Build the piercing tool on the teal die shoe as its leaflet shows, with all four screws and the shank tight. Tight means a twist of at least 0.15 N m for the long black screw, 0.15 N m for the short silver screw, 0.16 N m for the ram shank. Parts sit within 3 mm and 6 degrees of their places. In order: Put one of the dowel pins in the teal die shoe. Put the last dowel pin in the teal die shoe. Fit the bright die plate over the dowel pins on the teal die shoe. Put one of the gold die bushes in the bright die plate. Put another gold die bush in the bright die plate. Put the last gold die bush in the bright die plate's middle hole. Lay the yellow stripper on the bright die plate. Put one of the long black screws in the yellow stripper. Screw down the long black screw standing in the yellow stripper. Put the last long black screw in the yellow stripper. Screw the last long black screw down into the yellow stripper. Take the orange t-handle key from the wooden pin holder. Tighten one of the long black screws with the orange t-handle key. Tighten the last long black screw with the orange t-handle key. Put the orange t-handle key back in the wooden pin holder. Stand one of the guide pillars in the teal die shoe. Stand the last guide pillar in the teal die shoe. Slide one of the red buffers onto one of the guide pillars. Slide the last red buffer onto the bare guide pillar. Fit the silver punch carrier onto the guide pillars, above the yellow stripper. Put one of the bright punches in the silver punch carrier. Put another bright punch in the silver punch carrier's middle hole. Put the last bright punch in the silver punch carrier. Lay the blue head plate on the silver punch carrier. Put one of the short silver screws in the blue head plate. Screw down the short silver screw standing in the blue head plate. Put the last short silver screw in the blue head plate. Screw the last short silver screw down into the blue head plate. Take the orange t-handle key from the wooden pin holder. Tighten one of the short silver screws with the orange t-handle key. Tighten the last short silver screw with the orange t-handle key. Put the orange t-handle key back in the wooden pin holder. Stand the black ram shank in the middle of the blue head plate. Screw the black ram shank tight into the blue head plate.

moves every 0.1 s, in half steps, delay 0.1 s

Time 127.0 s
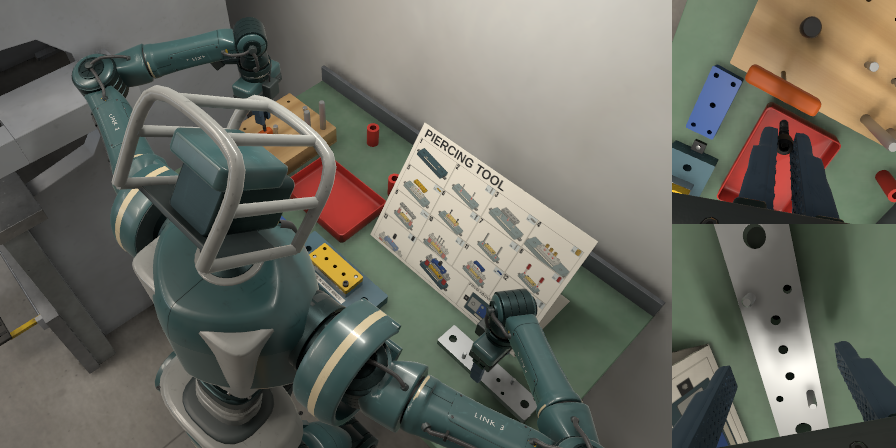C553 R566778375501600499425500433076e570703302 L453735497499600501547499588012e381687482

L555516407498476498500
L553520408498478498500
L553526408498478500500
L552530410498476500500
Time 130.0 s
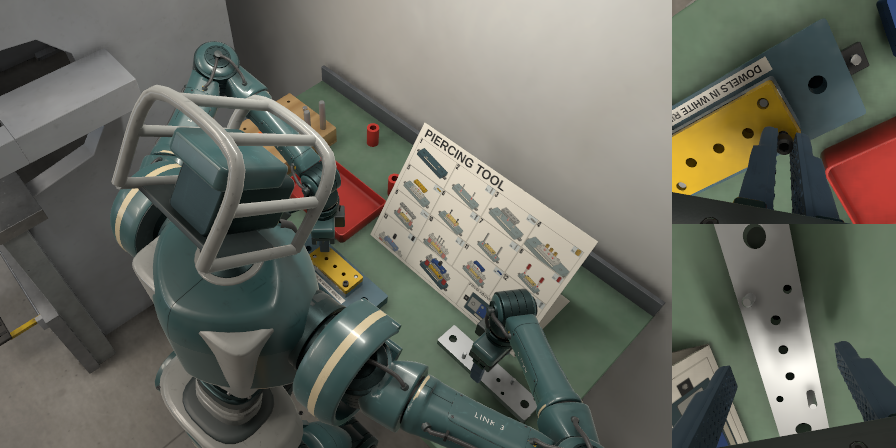C553 R566777375501600500425500433076e570703302 L484774442500600500505500600012e434688488

L500504502500604500500
L500504502500608500500
L500504502500608500500e504494496
L500504502500608502500
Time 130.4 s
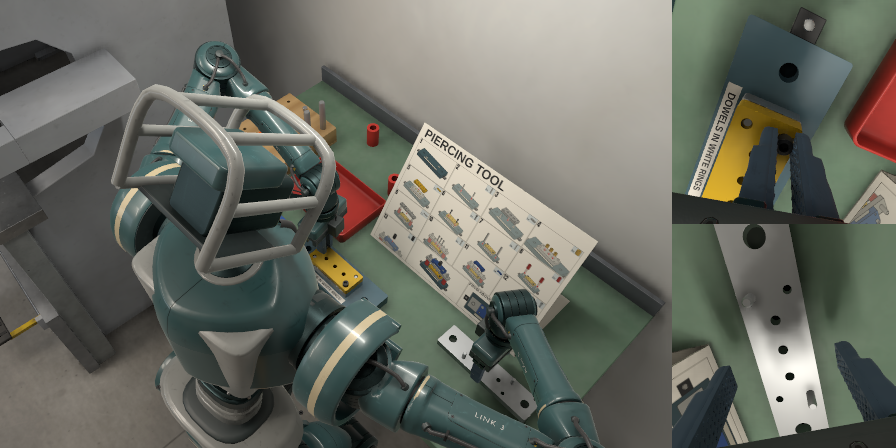C553 R566778375501600500425500433076e570702303 L484774442500600500574500567012e434687488

L500504502502608502500
L500502502502608500500
L500502502500610500500e502496498
L500502502500610500500
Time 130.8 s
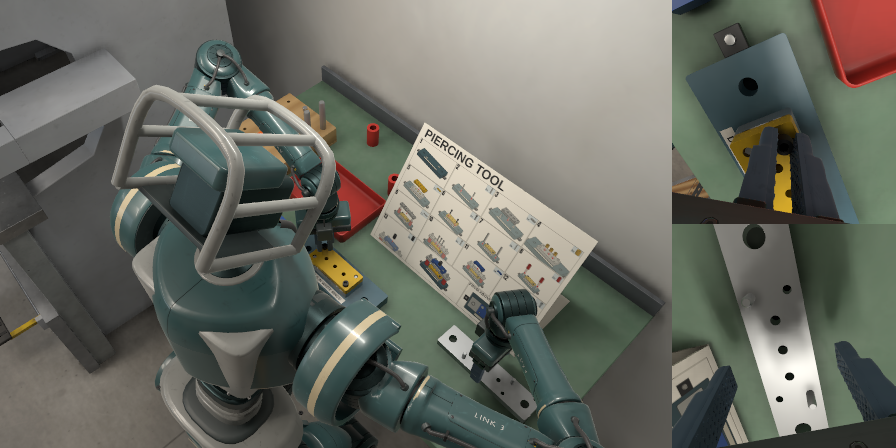C553 R566778375501600500425500433076e570703302 L484774442500600500600500491012e435686487

L500502502500608500500
L500502502500608500500e504496496
L500502502500608500500
L500504502502608500500
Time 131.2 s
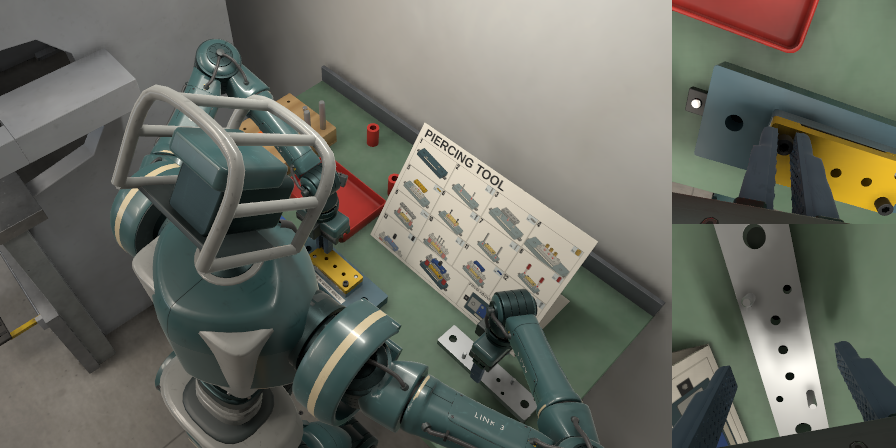C553 R566777375501600500425500433076e570702302 L484774442500600500561500421012e435685487

L500504502502608500500
L500502502500608502500e504494496
L500502502500608502500
L500504502500600500511
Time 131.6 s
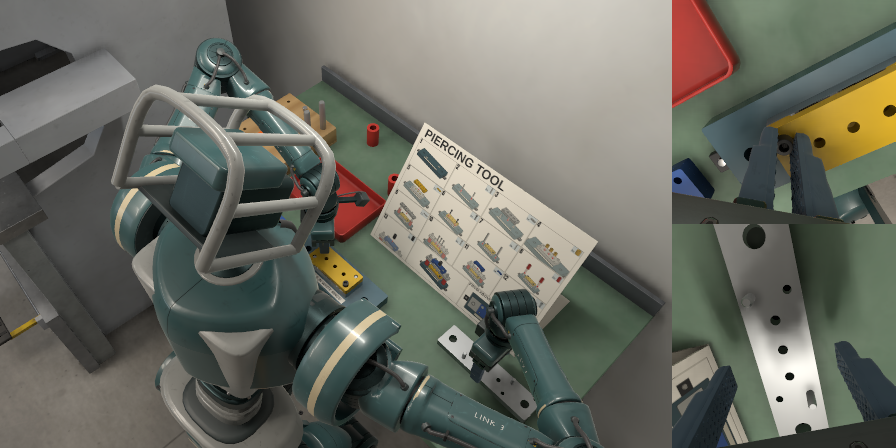C553 R566778375501600499425500433076e570703302 L484774442500600500483500402012e435685487

L500502502500562500500
hold
hold
hold
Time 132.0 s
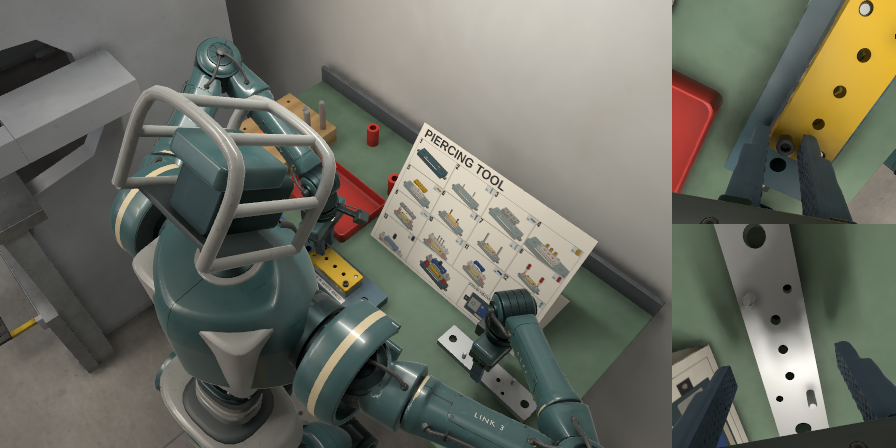C553 R566778375501600499425500433076e570703302 L484775442500600500448500415023e435685487

L500500500
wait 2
L500500500500456500500e502494498
L500500500500410500500
L500500500502394500500
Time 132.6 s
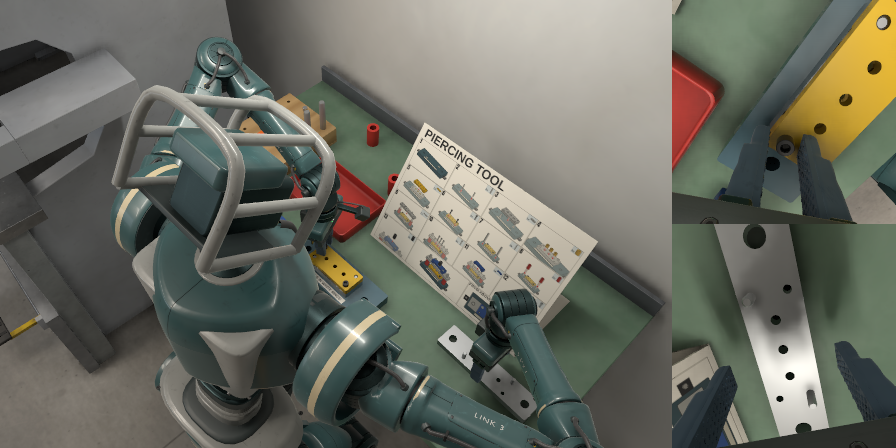C553 R566777375501600500425500433076e570703302 L484775442500600500479500402023e435685487

L500500500500394500500
L500500500500394498500e500502500
L500500500500392500500
L500498500500392500500
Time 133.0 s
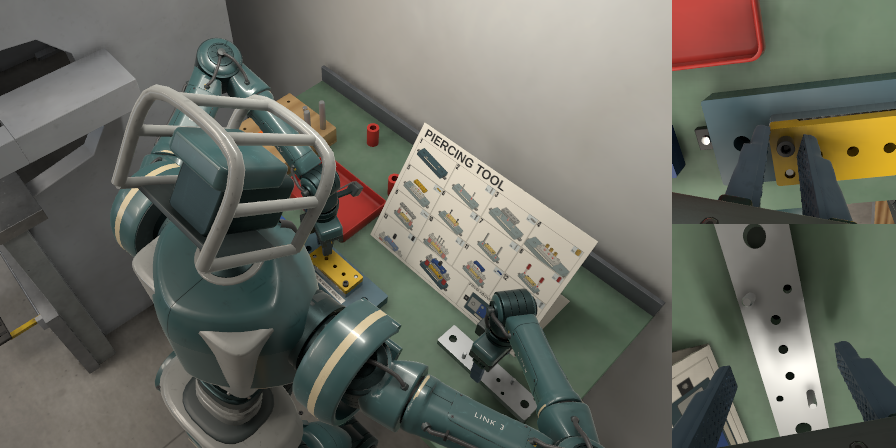C553 R566777375501600500425500433076e570702302 L484775442500600500557501418023e435686487

L500500500500394500500e498500500
L500500500500394500500
L500498500500394500500
L500500500500392498500
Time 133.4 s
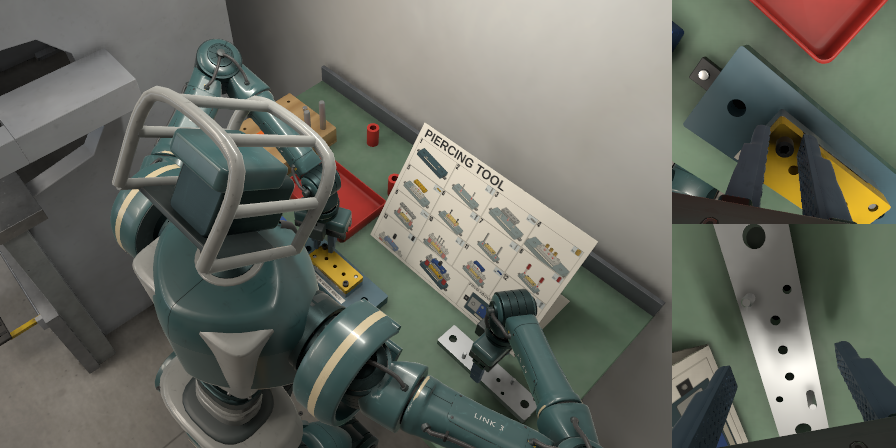C553 R566778375501600499425500433076e570703302 L484774442499600500599501486023e435686487

L500500500502392498500e502502500
L500500498500394500500
L500500498500394500500
L500500500500394500500e500500500
